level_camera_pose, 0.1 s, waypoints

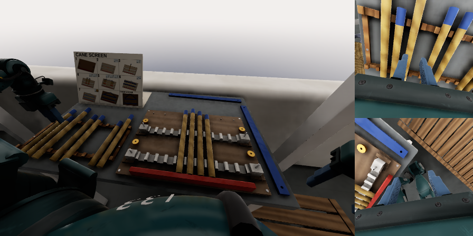R 335 288 78, -1 100 0, 69 1 -72, 61. L -515 341 371, 1 100 -1, 99 -1 -12, 27. Base. Head 22 42. Camera 425, 0 67 74, 100 0 0
R584572270499600500569501428061 L371585343501600499599499488027 B500500500 E500500

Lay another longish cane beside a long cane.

L368587343500600499599500488027 E495500
